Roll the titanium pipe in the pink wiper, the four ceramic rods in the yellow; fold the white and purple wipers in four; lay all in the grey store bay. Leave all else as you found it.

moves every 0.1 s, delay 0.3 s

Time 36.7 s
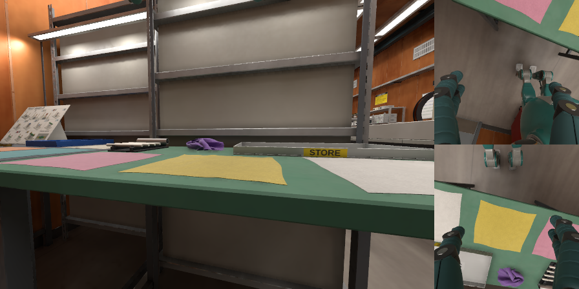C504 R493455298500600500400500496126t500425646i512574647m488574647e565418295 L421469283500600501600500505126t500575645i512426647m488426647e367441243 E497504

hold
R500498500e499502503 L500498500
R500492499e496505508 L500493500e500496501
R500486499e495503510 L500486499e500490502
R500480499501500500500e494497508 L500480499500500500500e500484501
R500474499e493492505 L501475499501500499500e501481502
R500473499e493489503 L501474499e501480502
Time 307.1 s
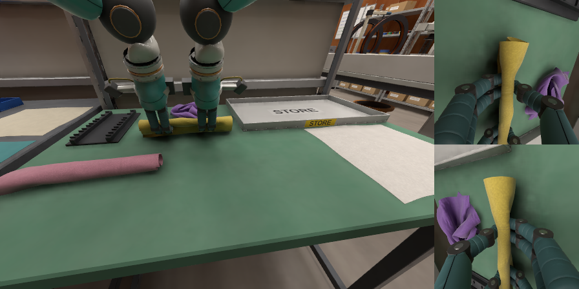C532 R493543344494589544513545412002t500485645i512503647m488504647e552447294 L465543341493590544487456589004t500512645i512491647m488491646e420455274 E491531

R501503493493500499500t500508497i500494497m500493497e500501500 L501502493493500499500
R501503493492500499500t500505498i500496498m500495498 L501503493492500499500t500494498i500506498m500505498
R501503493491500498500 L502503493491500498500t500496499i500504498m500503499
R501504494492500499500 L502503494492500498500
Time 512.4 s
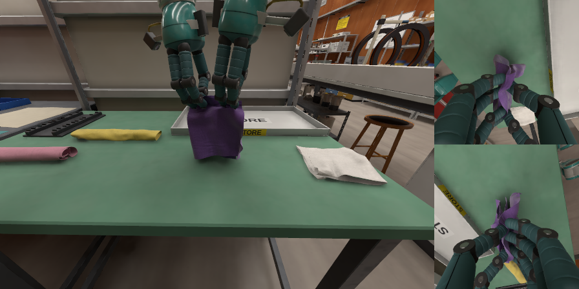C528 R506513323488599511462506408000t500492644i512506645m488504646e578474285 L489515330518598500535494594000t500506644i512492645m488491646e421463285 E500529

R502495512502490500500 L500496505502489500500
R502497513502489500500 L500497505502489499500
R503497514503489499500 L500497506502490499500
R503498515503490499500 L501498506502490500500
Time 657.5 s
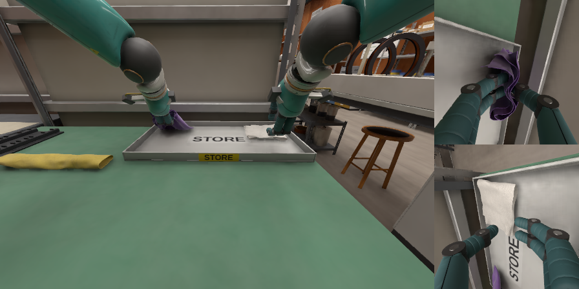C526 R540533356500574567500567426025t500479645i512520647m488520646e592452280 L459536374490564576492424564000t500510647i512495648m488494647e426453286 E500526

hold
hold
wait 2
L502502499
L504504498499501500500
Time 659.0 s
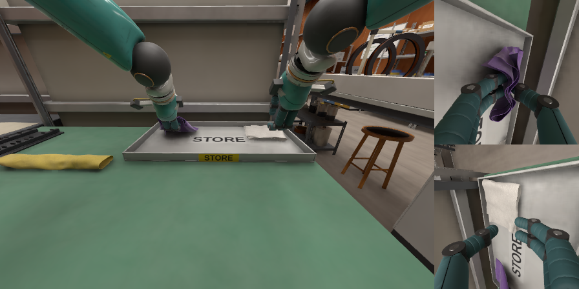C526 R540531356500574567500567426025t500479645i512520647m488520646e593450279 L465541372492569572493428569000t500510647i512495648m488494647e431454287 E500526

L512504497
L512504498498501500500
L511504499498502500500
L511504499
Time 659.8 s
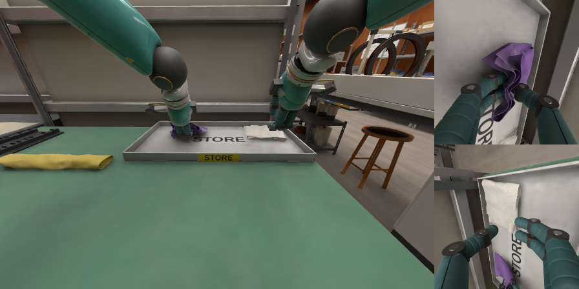C526 R540531356500574567500567426025t500479645i512520647m488520646e593450279 L475545370497573568496432573000t500510647i512495648m488494647e436457288 E500526

hold
hold
hold
R500500500 Lt500487494m500508496
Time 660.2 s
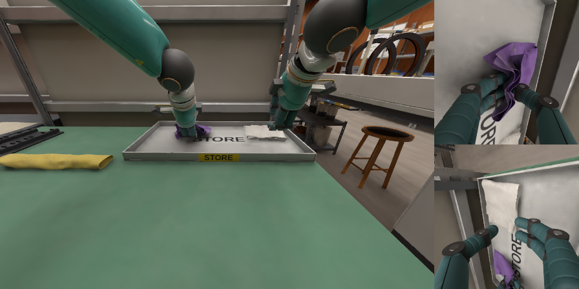C526 R540531356500574567500567426025t500479645i512520647m488520646e593450279 L478546369497574567497433574000t500510647i512495648m488494647e439458288 E500526

Lt500493496i500505496m500503498
Lt500503498i500493498m500493499
Lt500511499i500486499m500487500
Lt500512500i500484500m500486501
Li500488500m500490500
Li500495500m500496500
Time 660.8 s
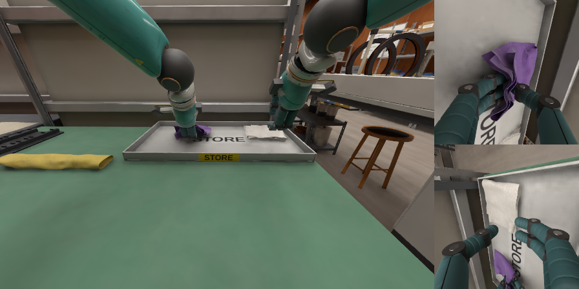C526 R540531356500574567500567426025t500479645i512520647m488520646e593450279 L478546369497574567497433574001t500510645i512493646m488491646e439458288 E500526

Lt500501500
hold
L500499500
hold
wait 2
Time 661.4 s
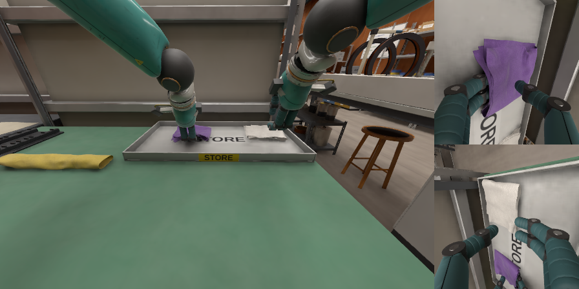C526 R540531356500574567500567426025t500479645i512520647m488520646e593450279 L478546369497574567497433574024t500521646i512480647m488480647e439458288 E500526

L500500499
L500500497
L500499495
L500499494
L500500491
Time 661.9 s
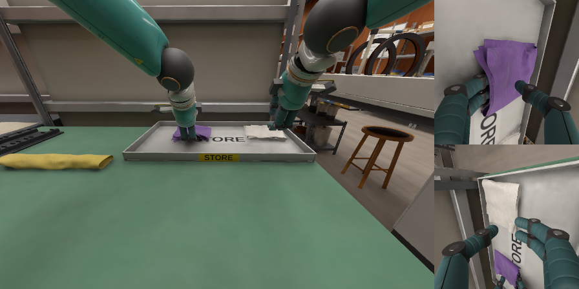C526 R540531356500574567500567426025t500479645i512520647m488520646e593450279 L478546369497574567497433574024t500521646i512480647m488480647e438457288 E500526

L500500487
L500499486
L499497485
L500494485
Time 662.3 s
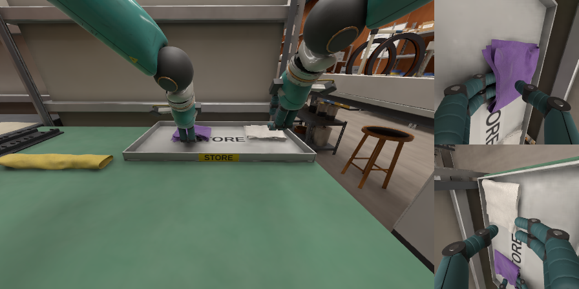C526 R540531356500574567500567426025t500479645i512520647m488520646e593450279 L478545365498574567497433574024t500521646i512480647m488480647e437456288 E500526

L500489487e497486496
L500484489e497482495
L500479490
L499476492
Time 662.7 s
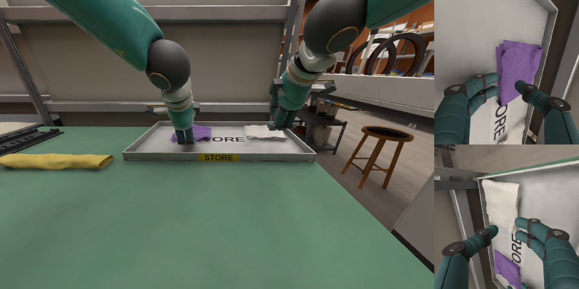C526 R540531356500574567500567426025t500479645i512520647m488520646e593450279 L478543359498574567497433574024t500521646i512480647m488480647e434453287 E500526

L500473495
L500483497
hold
hold
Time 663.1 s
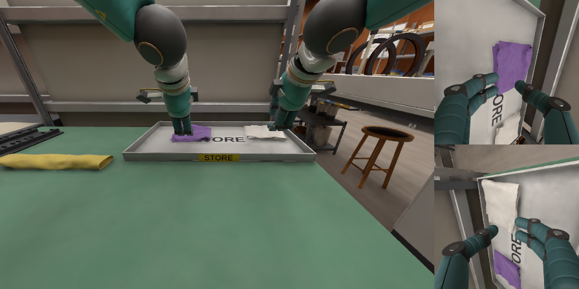C526 R540531356500574567500567426025t500479645i512520647m488520646e593450279 L478534355498574567497433574024t500521646i512480647m488480647e432445285 E500526

hold
hold
B500502500
B500505500
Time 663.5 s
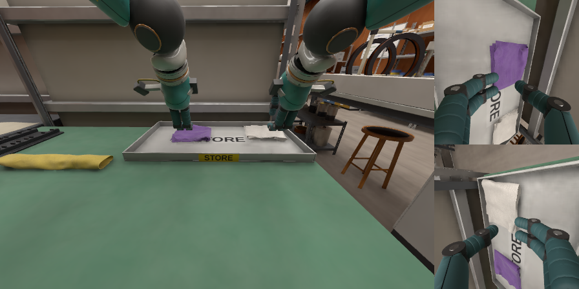C526 R540531356500574567500567426025t500479645i512520647m488520646e593450279 L478531355498574567497433574024t500521646i512480647m488480647e431442284 E500526

B500508500
B500511500
B499514500
L500500500 B499517500
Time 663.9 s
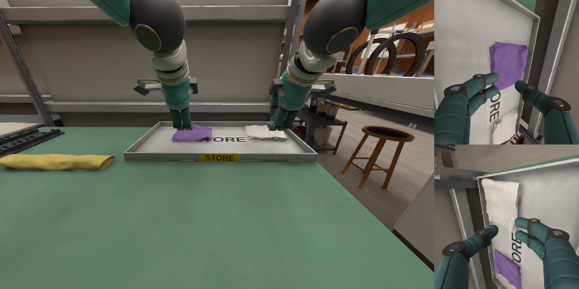C526 R539531356500574567500567426025t500479645i512520647m488520646e592450279 L478531355498574567497433574024t500521646i512480647m488480647e431442284 E500526

B500521500
B500523500
B500526500
B499528500
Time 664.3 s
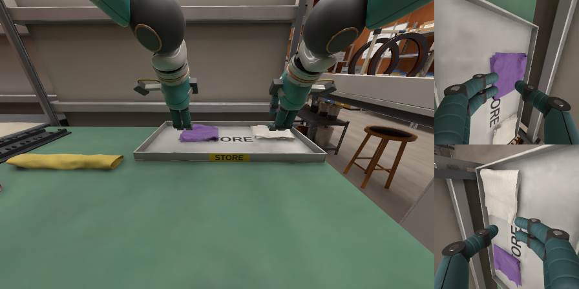C525 R540528355500574567499567426025t500479645i512520647m488520646e593448278 L478528354498574567498433574024t500521646i512480647m488480647e431439284 E500526

B499530500
B499532500
B500534500
B500536500
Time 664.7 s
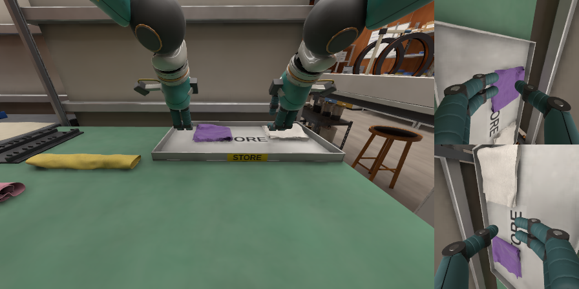C526 R540528354500574567500567426025t500479645i512520647m488520646e595447277 L479528353498574567497433574024t500521646i512480647m488480647e433439282 E500526

B500537500
B499538500
B499538500
B499539500
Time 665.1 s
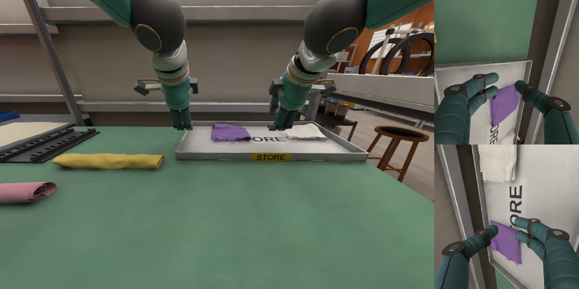C526 R539530354499574567501567426025t500479645i512520647m488520646e595449278 L477530352497574567496433574024t500521646i512480647m488480647e433441280 E500526

B499539500
B500539500
B500538500
B499538500
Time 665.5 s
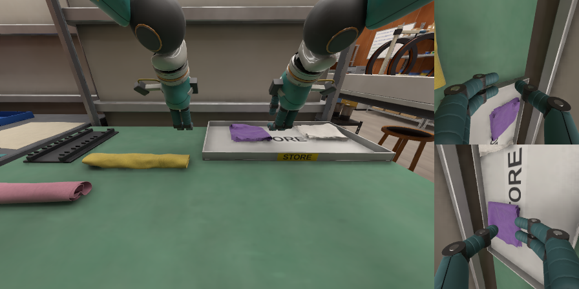C526 R537528354500574567500567426025t500479645i512520647m488520646e591447278 L475528354498574567498433574024t500521646i512480647m488480647e430439283 E500526

B499537500
B499536500
B500534500
B500532500
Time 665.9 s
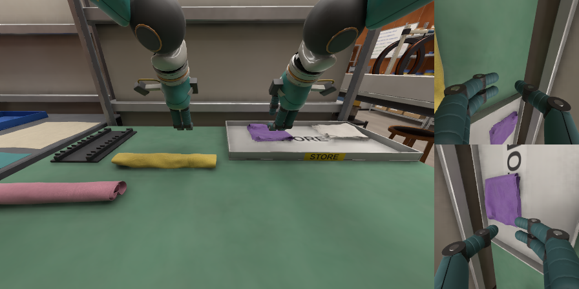C526 R536532358499574567501567426025t500479645i512520647m488520646e592451282 L474532356497574567496433574024t500521646i512480647m488480647e430443284 E500526

B500530500
B499528500
B499526500
B499523500
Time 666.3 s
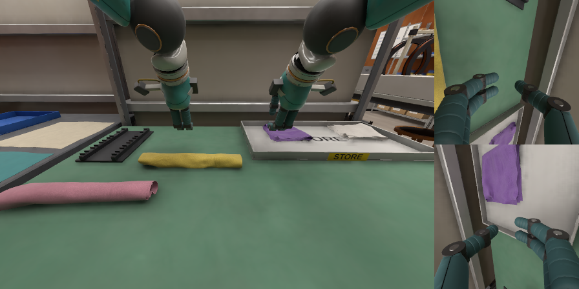C526 R538530357500574567500567426025t500479645i512520647m488520646e593449280 L476530355498574567497433574024t500521646i512480647m488480647e431441284 E500526

B500520500
B500518500
B500515500
B500511500
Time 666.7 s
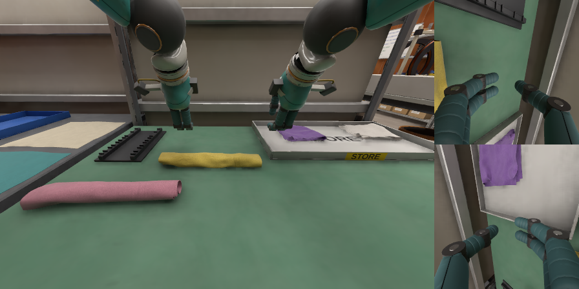C526 R539527355500574567500567426025t500479645i512520647m488520646e593447279 L477528354498574567497433574024t500521646i512480647m488480647e432439283 E500526

B500508500
B500505500
hold
hold
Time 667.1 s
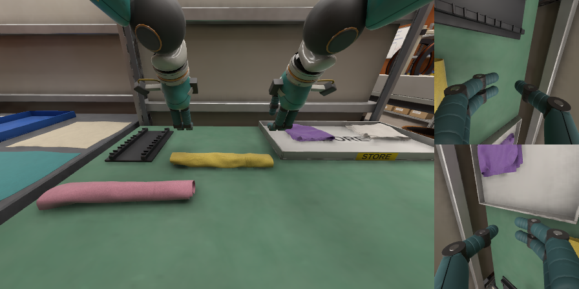C526 R539530350500574567501567426025t500479645i512520647m488520646e593450274 L477530348497574567496433574024t500521646i512480647m488480647e431441277 E500526

hold
R495499496497500500500t500495500i500505500m500505500 L502499496497500500500t500505500i500495500m500495500
R489498491493500501500t500486500i500514500m500514500 L504499492493501499500t500513500i500487500m500487500
R484497487489499501500t500485500i500515500m500515500 L507498488489501498500t500515500i500485500m500485500
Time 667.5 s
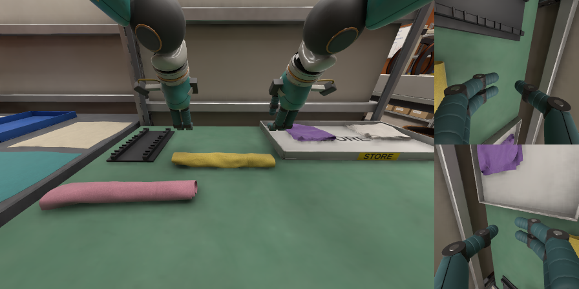C526 R539530350499574567501567426025t500479645i512520647m488520646e593450274 L478530349497574567496433574024t500521646i512480647m488480647e431441277 E500526

R482498484486499502500 L508498485486501498500
R481498483485500502500 L509498483485502498500
R481498483485500502500 L509499483484502498500e500498499
R481498483485499502500 L509499483484501498500
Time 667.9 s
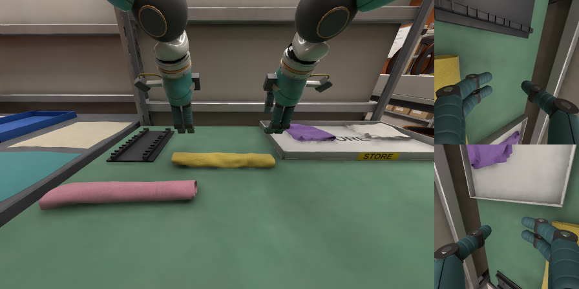C526 R534530345498582557500557418050t500466645i512532647m488533647e590447274 L480530344499582557496443582049t500534646i512468647m488468647e431440276 E500526

R482500482485499502500 L509499483485501498500
R484503482485499501500 L508503482485502498500
R484506483485499501500 L508506482485502498500
R485511483485499501500 L508511483485501498500
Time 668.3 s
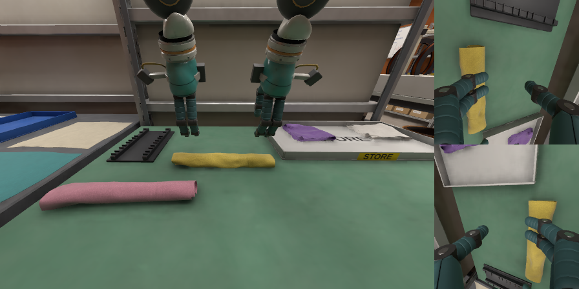C526 R526529337495593537500537407056t500463645i512536647m488536646e585446276 L484529337503593537497463593055t500537646i512464647m488465647e431439276 E500526

R486515483485499501500 L508516483485501499500
R490515487488500501500 L506515486488501499500
R493510491492500500500 L504510491492500499500
R497505495 L502505495496500500500
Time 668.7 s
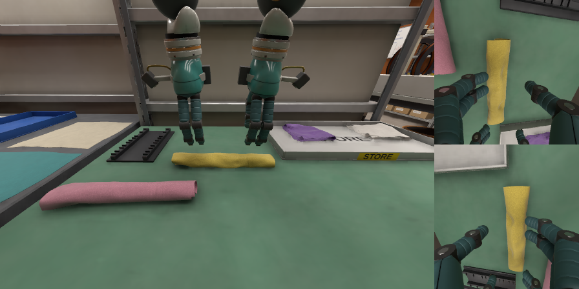C526 R519533329493599515501515401056t500463645i512536647m488536646e581449278 L487533329506599516498484599055t500537646i512464647m488464647e431444278 E500526

R499502499499500500500
R500501500
hold
L500501501
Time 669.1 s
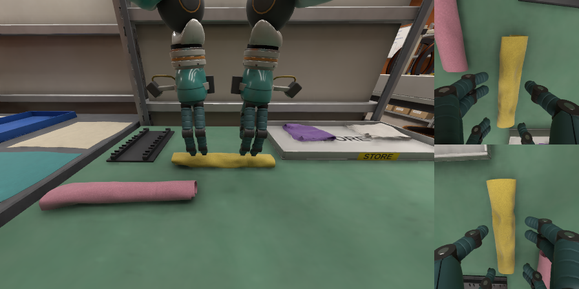C526 R516537325493600505501505400056t500463645i512536647m488536646e577454280 L489537325507600505499495600055t500537646i512464647m488464647e432449279 E500526

R500503502 L500503502
R500506504499500500500 L499506504499500500500
R500510505498499500500e494506503 L499509505498499500500
R499512505498499500500 L500512505497499500500
R500513504498499500500 L500513503
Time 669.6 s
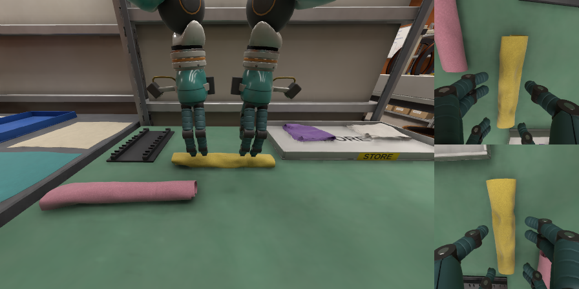C526 R516537325493600505501505400056t500463645i512536647m488536646e577455280 L489538325507600505498495600055t500537646i512464647m488464647e433450280 E500526

R500513502 L500513501499500500500
R500514500499500500500 L500514500499500500500
R500514500 L500514500
R500511500499500500500 L500510501499500500500
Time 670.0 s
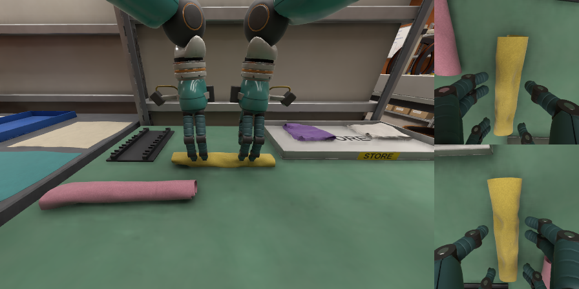C526 R516542327493600502502502400056t500463645i512536647m488536646e574458282 L489542327506600502498498600055t500537646i512464647m488464647e434454281 E500526

R500507500 L500507501
R500503500 L500504500
R500501500
hold
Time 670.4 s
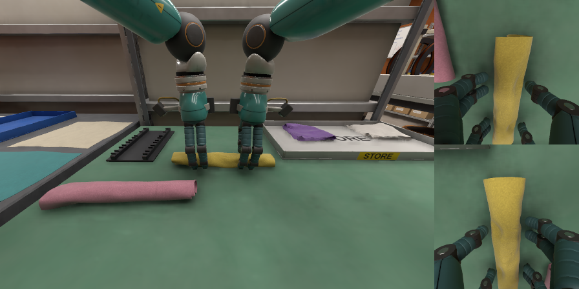C526 R516548327493600500502500400056t500463645i512536647m488536646e573462282 L488548327506600500497500600055t500537646i512464647m488464647e435458282 E500526

hold
Rt500505500i500495500m500495500 Lt500495500i500505500m500505500
hold
Rt500505500i500495500 Lt500495500i500505500m500505500
Rt500505500i500495500m500495500 Lt500495500i500505500m500505500
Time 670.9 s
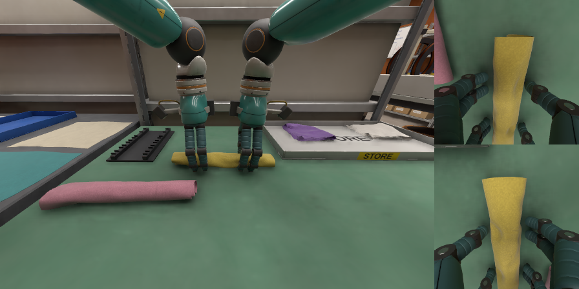C526 R516549327493600500502500400056t500463645i512536647m488536646e573463282 L488549327506600500498500600055t500537646i512464647m488464647e436459282 E500526

Rt500505500i500495500m500495500 Lt500495500i500505500m500505500
Rt500505500i500495500m500495500 Lt500495500i500505500m500505500
Rt500505500i500495500m500495500 Lt500495500i500505500m500505500
Rt500505500i500495500m500495500 Lt500495500i500505500m500505500
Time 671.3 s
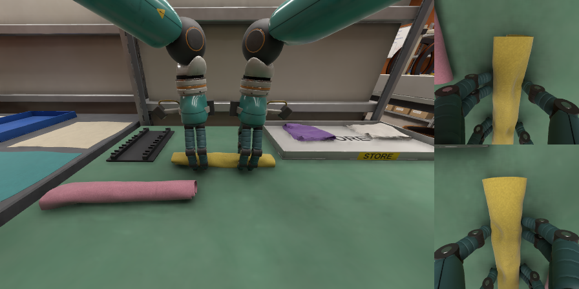C526 R516549327493600500502500400045t500468645i512531647m488531646e573463282 L488549327506600500498500600045t500531646i512470647m488470647e436459282 E500526

Rt500505500i500495500m500495500 Lt500495500i500505500m500505500
Rt500505500i500495500m500495500 Lt500495500i500505500m500505500
Rt500505500i500495500m500495500 Lt500495500i500505500m500505500
Rt500505500i500494500m500495500 Lt500495500i500505500m500505500
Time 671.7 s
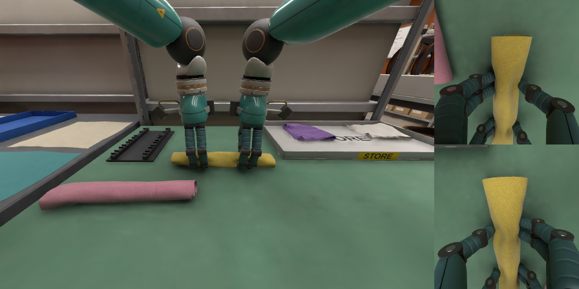C526 R516549327493600500502500400034t500475645i512525647m488525646e573463282 L488549327506600500498500600033t500526646i512476647m488476647e436459282 E500526

Rt500506500m500495500 Lt500494500i500506500m500505500
Rt500501499i500493499m500494499 Lt500493499i500506499m500506499
Rt500501499i500497499m500494500 Lt500498499i500507499m500507499
Rm500493500 Li500503499m500507499
